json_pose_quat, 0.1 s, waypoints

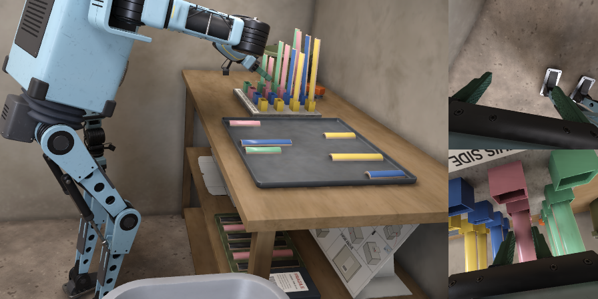R 620 -185 924, 73 -36 -58, 44 90 0, 31. L 143 322 378, 1 0 -100, 1 -100 0, 110. Base. Camera -475 -1332 1287, 58 72 -39, 80 -60 7
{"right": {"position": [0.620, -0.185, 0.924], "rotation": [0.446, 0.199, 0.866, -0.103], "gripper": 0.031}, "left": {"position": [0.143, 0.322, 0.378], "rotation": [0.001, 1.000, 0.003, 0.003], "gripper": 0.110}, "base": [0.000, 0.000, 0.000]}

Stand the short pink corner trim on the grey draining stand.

{"right": {"position": [0.621, -0.185, 0.921], "rotation": [0.447, 0.199, 0.866, -0.103], "gripper": 0.001}, "left": {"position": [0.143, 0.321, 0.378], "rotation": [0.000, 1.000, 0.000, 0.000]}}
